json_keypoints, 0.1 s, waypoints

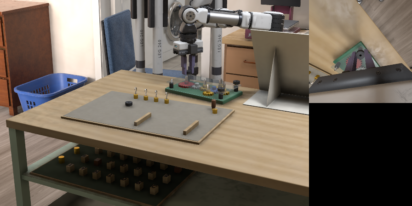R 526 -182 61, 1 0 -100, -14 99 0, 23. Base. Camera 2339 -992 604, -89 33 -32, 35 94 -1
{"arm": {"points": [525.3, -182.2, 181.4, 529.2, -203.3, 61.4, 523.1, -160.6, 61.5]}, "base": [0.0, 0.0, 0.000]}

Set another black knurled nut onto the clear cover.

{"arm": {"points": [526.1, -181.6, 180.7, 521.4, -190.4, 60.7, 532.3, -173.5, 60.7]}, "base": [-0.1, 0.3, 0.000]}
